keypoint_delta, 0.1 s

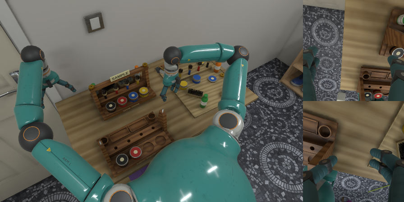R 81 757 633, 1 100 -1, 62 0 78, 61, tips 0 -40 146, 12 39 147, -12 38 147. L -428 699 571, 1 100 0, 82 0 58, 126, tips 0 75 145, 12 -74 147, -12 -74 147. Base. Camera 924, -1 79 61, 100 1 0

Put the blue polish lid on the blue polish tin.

R539514546494501503510499500t500501500i500500500m500500500 L500500500500500500500500500
